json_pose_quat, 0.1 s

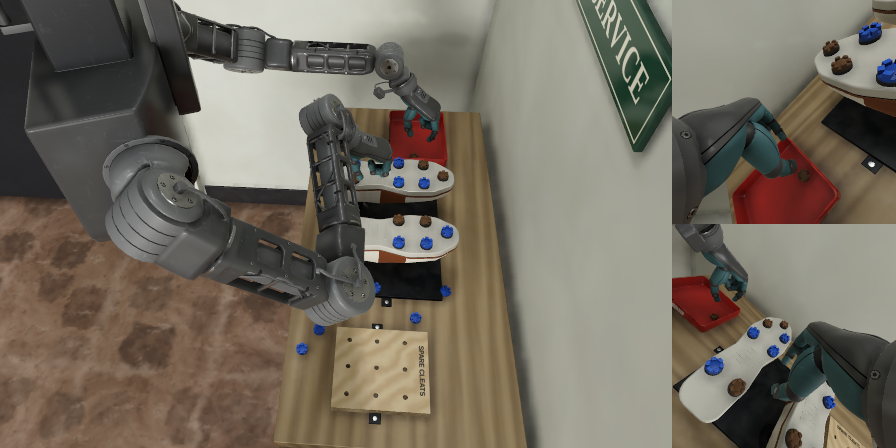R 452 34 215, 1 0 -100, 99 -13 1, 22, tips 14 21 124, 15 73 126, 6 43 73, -10 40 65. L 650 214 121, 0 1 -100, -79 61 1, 22, tips 15 -22 124, 15 -73 125, 7 -44 74, -10 -40 66. Base. Camera 153 -757 1107, 16 60 -79, 96 -27 -1
{"right": {"position": [0.452, 0.034, 0.215], "rotation": [0.003, 0.750, 0.661, 0.006], "gripper": 0.022, "thumb": [0.014, 0.021, 0.124], "index": [0.015, 0.073, 0.126], "middle": [0.006, 0.043, 0.073], "ring": [-0.010, 0.040, 0.065]}, "left": {"position": [0.650, 0.214, 0.121], "rotation": [0.001, -0.443, 0.897, 0.004], "gripper": 0.022, "thumb": [0.015, -0.022, 0.124], "index": [0.015, -0.073, 0.125], "middle": [0.007, -0.044, 0.074], "ring": [-0.010, -0.040, 0.066]}, "base": [0.000, 0.000, 0.000]}

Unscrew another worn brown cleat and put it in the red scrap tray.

{"right": {"position": [0.454, -0.030, 0.218], "rotation": [0.003, 0.753, 0.658, 0.005], "index": [0.015, 0.072, 0.125], "middle": [0.006, 0.043, 0.074], "ring": [-0.010, 0.040, 0.066]}, "left": {"position": [0.645, 0.197, 0.145], "rotation": [-0.001, -0.371, 0.929, 0.000], "index": [0.015, -0.072, 0.125], "middle": [0.007, -0.044, 0.073], "ring": [-0.010, -0.040, 0.065]}}
